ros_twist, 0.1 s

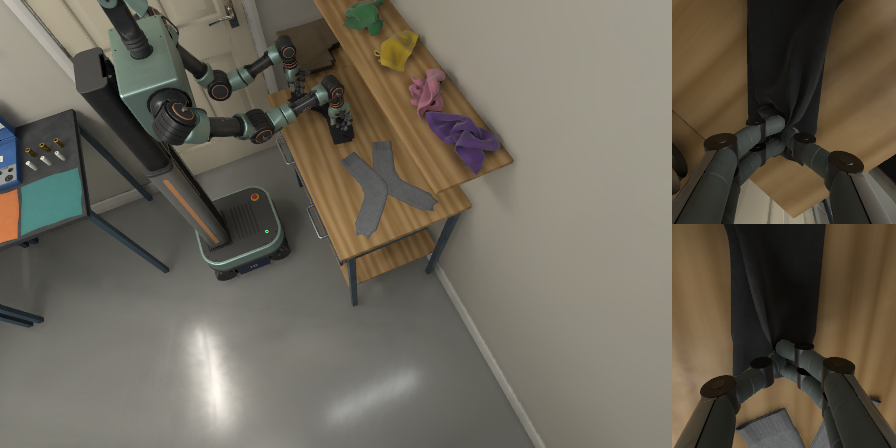R 641 -98 853, 14 0 -99, 99 0 14, 0, tips 0 -7 145, 12 1 147, -12 3 147. L 531 173 852, 5 -4 -100, -68 -74 -1, 0, tips 0 6 146, 12 -7 147, -12 -6 146. Base. Camera 279 -1138 2148, 11 43 -90, 93 -37 -6

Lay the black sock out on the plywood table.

right_twist: {linear: {x: 0.004, y: 0.001, z: -0.003}, angular: {x: 0.00, y: 0.00, z: 0.00}}
right_gripper: {position: 0.000}
right_thumb: {thumb_x: 0.000, thumb_y: 0.000, thumb_z: 0.000}
right_index: {index_x: 0.000, index_y: 0.000, index_z: 0.000}
right_middle: {middle_x: 0.000, middle_y: 0.000, middle_z: 0.000}
left_twist: {linear: {x: 0.004, y: 0.001, z: -0.003}, angular: {x: 0.00, y: 0.00, z: 0.00}}
left_gripper: {position: 0.000}
left_thumb: {thumb_x: 0.000, thumb_y: 0.000, thumb_z: 0.000}
left_index: {index_x: 0.000, index_y: 0.000, index_z: 0.000}
left_middle: {middle_x: 0.000, middle_y: 0.000, middle_z: 0.000}
cmd_vel: {linear: {x: 0.000, y: 0.000}, angular: {z: 0.00}}
